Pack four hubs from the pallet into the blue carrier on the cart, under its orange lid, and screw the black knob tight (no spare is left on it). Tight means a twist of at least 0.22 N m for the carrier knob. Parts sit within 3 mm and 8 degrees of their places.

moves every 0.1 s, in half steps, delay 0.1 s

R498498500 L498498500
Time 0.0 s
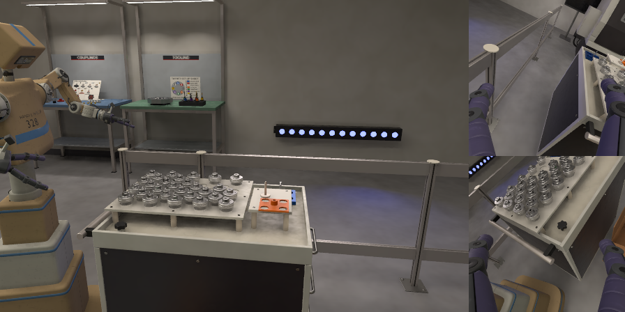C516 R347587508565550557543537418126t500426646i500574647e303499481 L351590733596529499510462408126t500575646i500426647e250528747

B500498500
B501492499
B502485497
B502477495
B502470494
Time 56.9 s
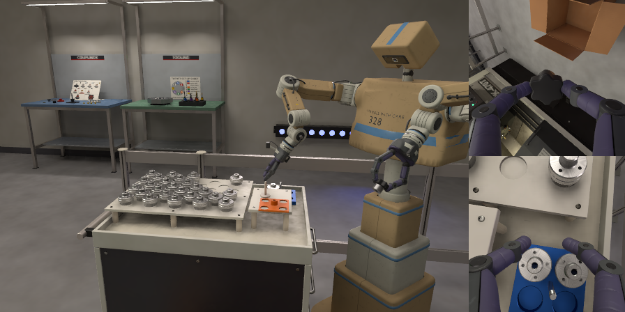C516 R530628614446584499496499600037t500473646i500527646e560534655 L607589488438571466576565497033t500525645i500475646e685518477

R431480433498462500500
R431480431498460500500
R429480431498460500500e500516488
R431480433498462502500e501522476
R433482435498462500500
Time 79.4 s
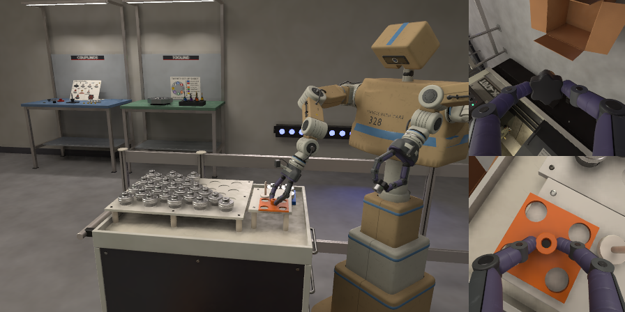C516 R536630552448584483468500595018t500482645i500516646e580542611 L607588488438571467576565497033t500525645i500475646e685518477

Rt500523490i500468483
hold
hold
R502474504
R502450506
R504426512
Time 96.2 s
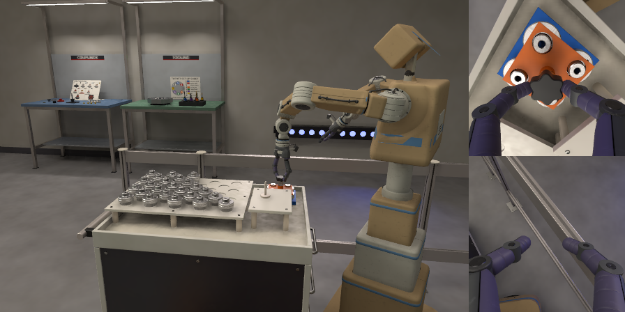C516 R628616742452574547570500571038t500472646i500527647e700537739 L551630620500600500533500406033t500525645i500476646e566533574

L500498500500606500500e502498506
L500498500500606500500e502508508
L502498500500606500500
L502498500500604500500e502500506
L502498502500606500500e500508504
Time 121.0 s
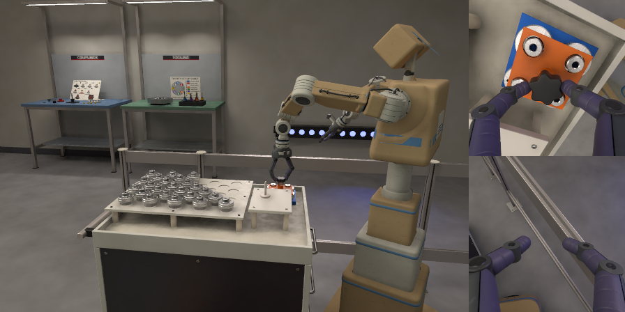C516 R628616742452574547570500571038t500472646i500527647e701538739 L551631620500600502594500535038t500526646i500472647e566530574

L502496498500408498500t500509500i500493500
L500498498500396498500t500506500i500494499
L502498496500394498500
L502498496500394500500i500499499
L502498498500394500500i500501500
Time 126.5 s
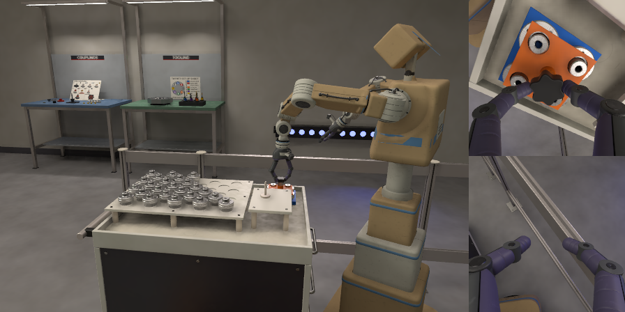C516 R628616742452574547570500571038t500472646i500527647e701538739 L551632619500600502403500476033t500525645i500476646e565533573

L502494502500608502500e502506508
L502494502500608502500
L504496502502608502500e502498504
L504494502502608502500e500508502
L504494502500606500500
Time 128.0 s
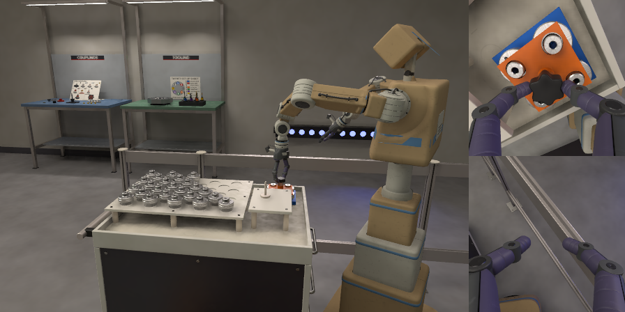C516 R628616742452574547570500571038t500472646i500527647e701538739 L551632620501600501571499571033t500525645i500475646e566533575

L504494498502538500500e500508502
L504494498500524500500
hold
hold
Lt500482494i500526490
L504492498t500494499i500509498
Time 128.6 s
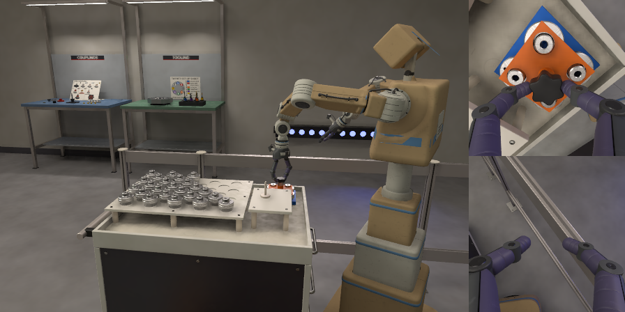C516 R628616742452574547570500571038t500472646i500527647e701538739 L551632620501600501582499557033t500525645i500475646e565533574

L504488498t500501500i500499500
L504484498t500503500i500497500
L504472498504502504500t500505499i500496499
L502462496508502508500t500509500i500493500
L502454494513500517500t500507500
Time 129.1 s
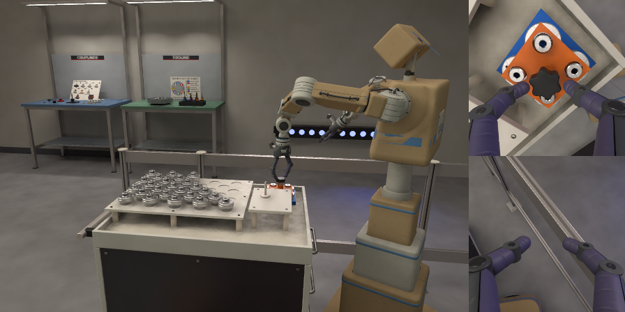C516 R628616742452574547570500571038t500472646i500527647e701538739 L551627620497600504583500556045t500531645i500470646e565529571

L504446494519500525500i500496500
L506440494523500527500
L506442496523500527500
L504442496523500529500
L504442496523500529500
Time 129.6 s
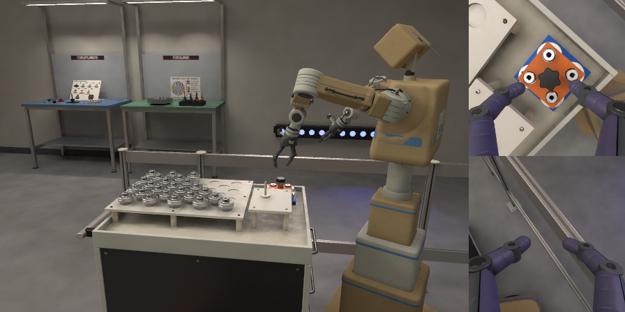C516 R628616742452574547570500571038t500472646i500527647e701538739 L552612620473593524581509557053t500535646i500466646e565521555

L504442496523500529500
L504448496521500527500
L504458496515500521500
L504470498511500514500
L502484500
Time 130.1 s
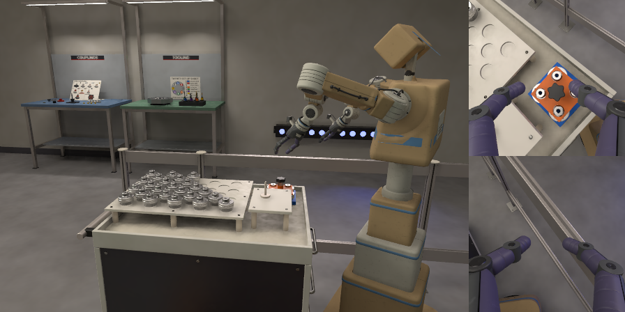C516 R628616742452574547570500571038t500472646i500527647e701538739 L552599620454580539579516560053t500535646i500466646e566518548

L502494498502500502500
hold
hold
hold
hold
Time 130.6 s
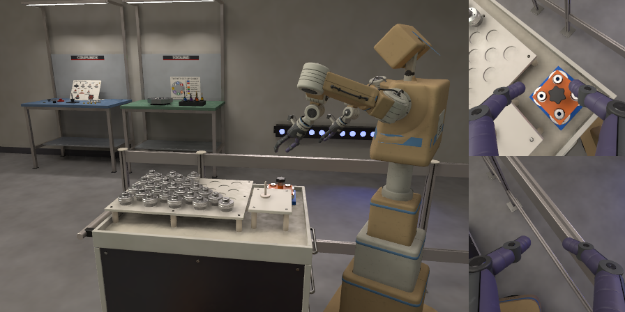C516 R628616742452574547570500571038t500472646i500527647e701538739 L552599620453579540578517560053t500535646i500466646e566518548

hold
hold
hold
hold
hold
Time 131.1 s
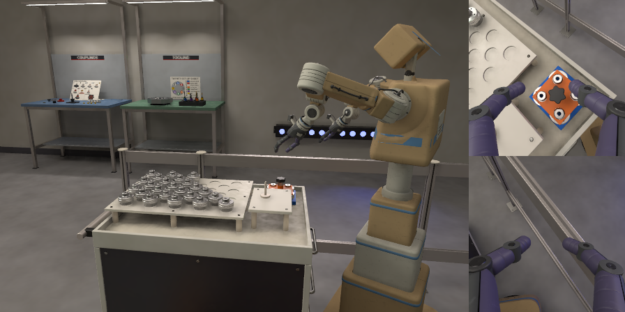C516 R628616742452574547570500571038t500472646i500527647e701538739 L552599620453579539578517560053t500535646i500466646e566518548

done
